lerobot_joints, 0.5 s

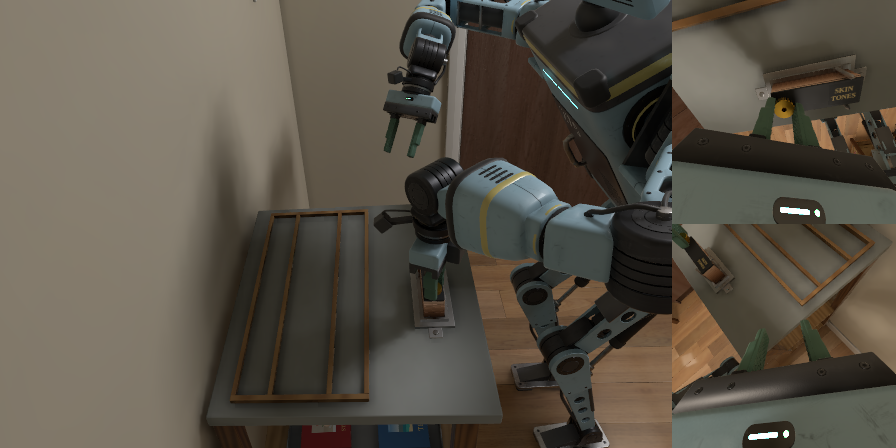R joints 122 54 -94 132 -110 50 31, 460 -96 128, 37 54 -75, 82 -58 -2, 46. L joints 134 57 -109 116 -86 80 27, 458 275 76, -1 0 -100, -51 -86 1, 25. Torso joints 363. Base. Camera 607 932 754, 1 -78 -62, -99 6 -9
{"right_j1.pos": 122.3, "right_j2.pos": 54.0, "right_j3.pos": -94.2, "right_j4.pos": 132.3, "right_j5.pos": -110.0, "right_j6.pos": 49.9, "right_j7.pos": 31.4, "right_grip.pos": 42, "left_j1.pos": 134.5, "left_j2.pos": 57.0, "left_j3.pos": -109.2, "left_j4.pos": 116.3, "left_j5.pos": -85.5, "left_j6.pos": 80.5, "left_j7.pos": 27.2, "left_grip.pos": 23, "t1.pos": 363.0, "forward.pos": 0.0, "left.pos": 0.0, "turn_left.pos": 0.0}

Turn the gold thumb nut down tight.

{"right_j1.pos": 122.6, "right_j2.pos": 54.0, "right_j3.pos": -94.0, "right_j4.pos": 132.3, "right_j5.pos": -109.6, "right_j6.pos": 50.1, "right_j7.pos": 31.3, "right_grip.pos": 42, "left_j1.pos": 134.2, "left_j2.pos": 56.9, "left_j3.pos": -108.4, "left_j4.pos": 116.5, "left_j5.pos": -86.2, "left_j6.pos": 81.0, "left_j7.pos": -34.0, "left_grip.pos": 0, "t1.pos": 360.8, "forward.pos": 0.0, "left.pos": 0.0, "turn_left.pos": 0.0}
